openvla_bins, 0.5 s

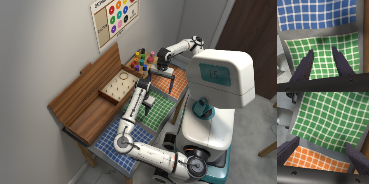R 134 -23 1268, -3 71 70, -92 -30 26, 128. L 23 116 1189, -1 58 82, -84 -45 31, 50. Base. Camera 1107, 1 -58 -81

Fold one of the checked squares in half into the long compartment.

125 134 129 154 149 146 255 128 128 128 128 128 128 100 128 128 128
